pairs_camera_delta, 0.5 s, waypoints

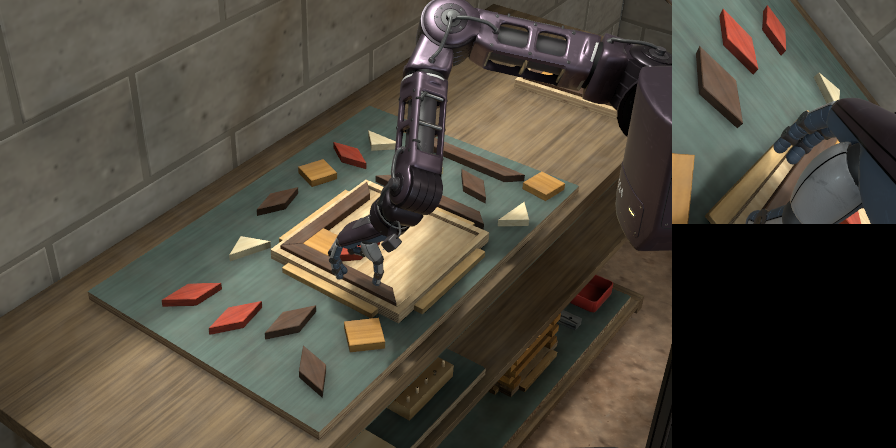R 36 81 1597, 7 82 58, -90 -20 39, 48, tips 13 9 105, 20 70 105, 5 70 105, -9 34 56, -18 33 50. Base. Camera 1924, -1 -80 -60

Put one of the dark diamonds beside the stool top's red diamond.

position x=-71 y=+106 z=-107 rotation rx=+0.4 ry=-18.7 rz=-9.6 grip=+1 thumb thumb_x=+0 thumb_y=+0 thumb_z=+0 index index_x=+0 index_y=+0 index_z=+0 middle middle_x=+0 middle_y=+0 middle_z=+0 ring ring_x=+0 ring_y=+0 ring_z=-1 little little_x=+0 little_y=+0 little_z=+0
